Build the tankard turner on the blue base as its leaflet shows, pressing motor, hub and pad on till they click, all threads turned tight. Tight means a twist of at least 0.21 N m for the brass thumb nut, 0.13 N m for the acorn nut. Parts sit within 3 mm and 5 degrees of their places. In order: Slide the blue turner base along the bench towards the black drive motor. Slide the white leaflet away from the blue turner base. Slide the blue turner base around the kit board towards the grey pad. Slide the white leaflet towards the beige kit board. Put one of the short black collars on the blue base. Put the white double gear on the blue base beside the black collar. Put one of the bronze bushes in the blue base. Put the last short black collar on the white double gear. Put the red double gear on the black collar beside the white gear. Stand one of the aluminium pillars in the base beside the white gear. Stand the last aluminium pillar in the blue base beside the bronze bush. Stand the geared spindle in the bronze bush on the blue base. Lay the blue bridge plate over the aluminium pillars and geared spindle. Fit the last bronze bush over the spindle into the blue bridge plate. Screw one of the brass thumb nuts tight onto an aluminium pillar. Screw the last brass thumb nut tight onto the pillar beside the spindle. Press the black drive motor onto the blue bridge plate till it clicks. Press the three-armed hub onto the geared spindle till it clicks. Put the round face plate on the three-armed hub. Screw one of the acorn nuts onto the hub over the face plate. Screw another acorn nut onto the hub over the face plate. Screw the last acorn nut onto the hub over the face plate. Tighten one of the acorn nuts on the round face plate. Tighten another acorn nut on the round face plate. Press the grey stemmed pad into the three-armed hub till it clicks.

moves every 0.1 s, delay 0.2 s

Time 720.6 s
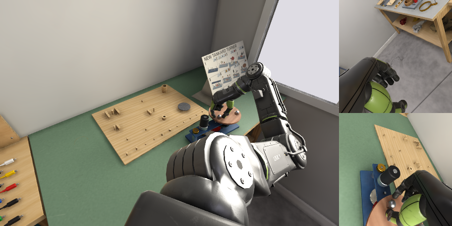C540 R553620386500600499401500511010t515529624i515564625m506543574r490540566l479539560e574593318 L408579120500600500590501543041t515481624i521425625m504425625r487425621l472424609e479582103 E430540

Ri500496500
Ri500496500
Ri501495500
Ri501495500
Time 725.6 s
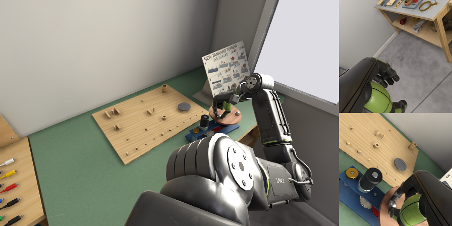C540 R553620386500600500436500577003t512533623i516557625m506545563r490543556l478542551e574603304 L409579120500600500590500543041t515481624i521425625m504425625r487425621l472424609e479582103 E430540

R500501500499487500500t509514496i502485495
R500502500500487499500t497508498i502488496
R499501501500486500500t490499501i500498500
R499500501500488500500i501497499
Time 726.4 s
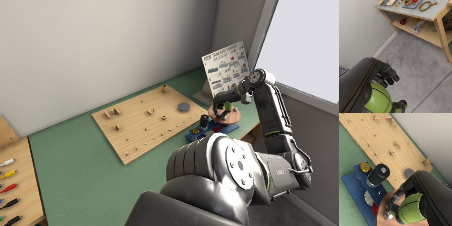C540 R553620386500600499415501552000t519539623i517552626m507543568r490541561l479539555e575599309 L408579120500600500590500543041t515481624i521425625m504425625r487425621l472424609e479582103 E430540

Rt499503500
Rt500504498i501494498m500500499r500500499l500501499
R499499500500498500500t500504498m500500497r500500497l500500498
R500499499500496500500t500507497i501491497l501500497
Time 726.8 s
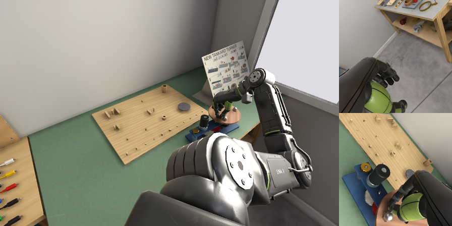C540 R553620386500600499415501552000t516540625i517552626m506544574r490540566l479539560e575599309 L408579120500600500590501543041t515481624i521425625m504425625r487425621l472424609e479582103 E430540

R501499499500495500500t500507498m500500497r500500497l501500497
R501499498500494500500m500500497r500500497
R501500498500493500500m500500497r500500497l500500497
R501500498500493500500m500500497r500500497
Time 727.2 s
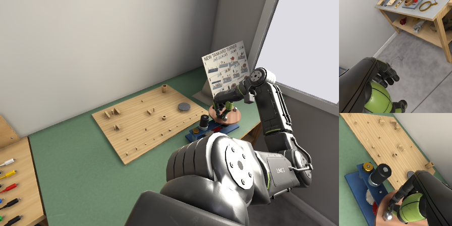C540 R554620386500600499411500546000t516540624i517550625m507544570r490540562l479539556e575598310 L408579120500600500590500543041t515481624i521425625m504425625r487425621l472424609e479582103 E430540

R501499499500493500500m500500497r500501498l500501498
R502499499500494500500t500504499i501496499m500500497
R501500499500495499500t500503499m500500499r499502500
R501500499500496499500m500500501
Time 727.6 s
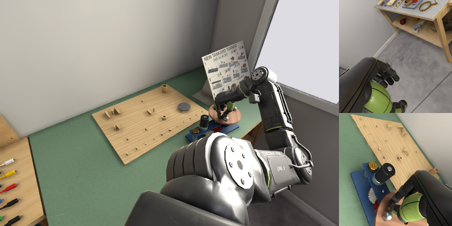C540 R555620385500600500407500536000t515540624i517550625m507544566r491540559l479540554e576597311 L408579120500600500590501543041t515481624i521425625m504425625r487425621l472424609e479582103 E430540

R500499499500496500500l500500501
R500499499499497500500i501497499r500500501
R500500500499498500500m500500501
R500500500500498500500i500497499
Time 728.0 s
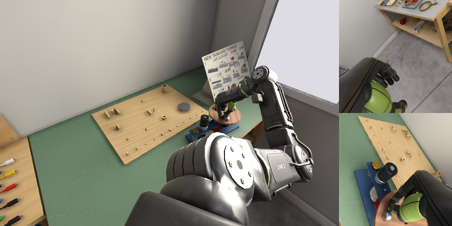C540 R556620384500600499405501531000t515539624i517550625m507544567r490542560l479540554e576596312 L408579120500600500590501543041t515481624i521425625m504425625r487425621l472424609e479582103 E430540

Ri500498499
Rm500500501
Rr500500501l500500501
Rt500503499i500499500m500500502
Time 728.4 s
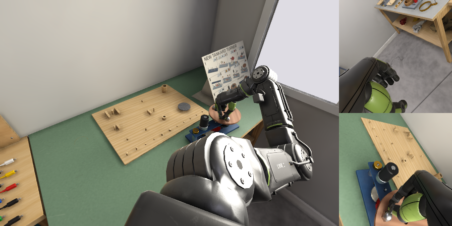C540 R556620384500600499404500529000t515539624i517550625m506544568r490541560l479540555e576596313 L408579120500600500590501543041t515481624i521425625m504425625r487425621l472424609e479582103 E430540

Ri500500499r500500502l500500502
Rl501500501
Rt500504498i501498499
Rt499503499i500500499r500500499
Rt500503499r500499500
Rt500504498i500500499m500500499r500500499l500500499
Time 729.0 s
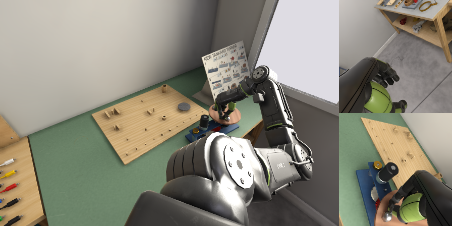C540 R556620384500600499404500529000t515538624i517549625m506544570r490541562l479540556e576596313 L408579120500600500590501543041t515481624i521425625m504425625r487425621l472424609e479582103 E430540

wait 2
R497495501t500504499r500500499
R494489501m500500499
R495480501t500504499
R497474500i500501500
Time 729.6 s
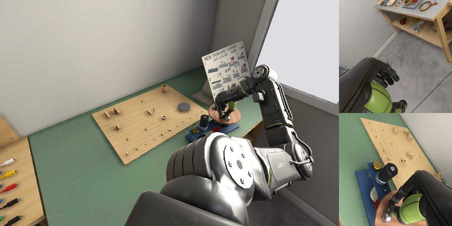C540 R555618385500600499404500529000t515538624i518549625m507544569r490541561l479540555e576595313 L408579120500600500590501543041t515481624i521425625m504425625r487425621l472424609e479582103 E430540

R498474500
R499479500
R499488500t500504499
hold
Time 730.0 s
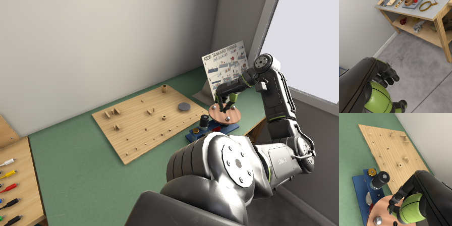C540 R555608385500600500404501529000t515538624i518549625m507544568r490541561l479540555e577591316 L408579120500600500590501543041t515481624i521425625m504425625r487425621l472424609e479582103 E430540

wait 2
Rt500502499i500505501m500500501
Rt499491501i500513503m499499511
Rt499470503i500535504m498506534r500500501
Rt500458501i504549500m499542553r500499503l500500502
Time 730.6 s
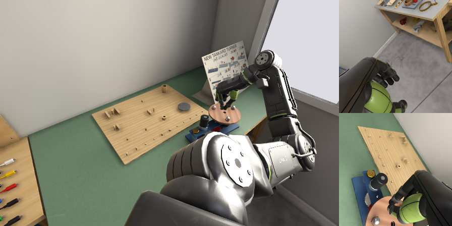C540 R554607385500600499404500529000t515537624i518550625m506544569r490541561l479540555e577591316 L408579120500600500590501543041t515481624i521425625m504425625r487425621l472424609e479582103 E430540

Rt501458497i505545497m500556544r500499505l501499503
Ri506526496m498554523
Ri503514496m502525503l500499502
Ri502508498m501513500l500500502
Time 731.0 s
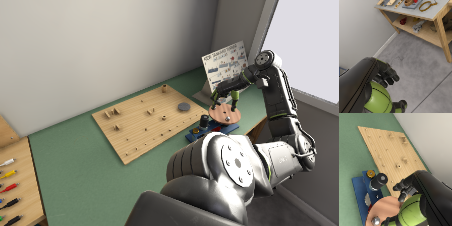C540 R554607385500600499404500529082t515494625i521596627m505586624r490540564l479539558e577591316 L408579120500600500590501543041t515481624i521425625m504425625r487425621l472424609e479582103 E430540

Rl500500501
hold
Rm501501500
R498500502500501500500t500507502i500495501m501495500
